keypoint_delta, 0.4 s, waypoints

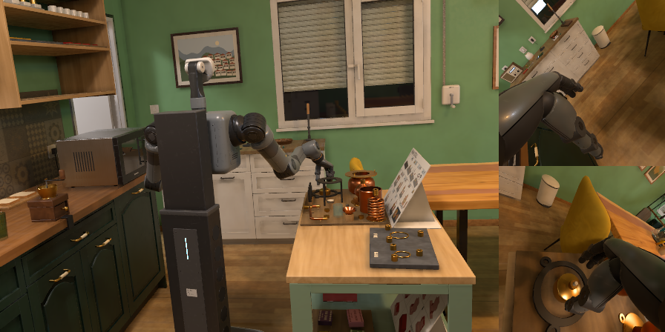R 353 597 2424, -1 100 -1, 76 1 65, 72, tips 17 3 123, 28 91 125, 6 91 124, -13 40 67. L -374 409 2489, 0 100 0, -44 1 -90, 96, tips 17 13 122, 29 -106 123, 6 -107 125, -18 -107 121. Base. Camera 1464, -2 20 98, 100 8 0

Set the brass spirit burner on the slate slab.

R499507501500501502501500500t500500500i500500500m500500500r500500500 L500499499 B500500500
